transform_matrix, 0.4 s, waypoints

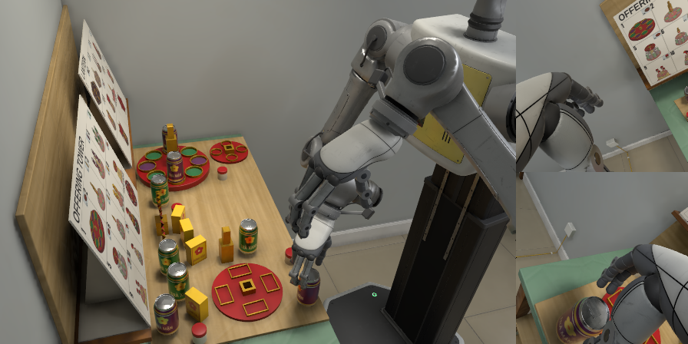R 442 48 120, 0 0 -100, 91 42 0, 69, tips 12 8 134, 25 93 135, 7 93 135, -11 43 71. L 572 241 515, 0 0 -100, -100 0 0, 104, tips 9 10 133, 25 -112 135, 7 -113 135, -11 -113 131. Base. Camera 907 649 948, -37 -72 -59, -90 43 4
right matrix: -0.421 0.907 -0.003 0.442 0.907 0.421 -0.002 0.048 -0.001 -0.004 -1.000 0.120; gripper: 0.069; thumb: 0.012 0.008 0.134; index: 0.025 0.093 0.135; middle: 0.007 0.093 0.135; ring: -0.011 0.043 0.071
left matrix: 0.000 -1.000 -0.002 0.572 -1.000 0.000 -0.001 0.241 0.001 0.002 -1.000 0.515; gripper: 0.104; thumb: 0.009 0.010 0.133; index: 0.025 -0.112 0.135; middle: 0.007 -0.113 0.135; ring: -0.011 -0.113 0.131
base: 0.000 0.000 0.000

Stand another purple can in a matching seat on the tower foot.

right matrix: -0.421 0.907 -0.004 0.442 0.907 0.421 -0.001 0.047 0.000 -0.004 -1.000 0.097; gripper: 0.053; thumb: 0.013 0.016 0.134; index: 0.025 0.085 0.135; middle: 0.007 0.085 0.135; ring: -0.011 0.044 0.071
left matrix: 0.000 -1.000 -0.001 0.572 -1.000 0.000 0.000 0.240 0.000 0.001 -1.000 0.515
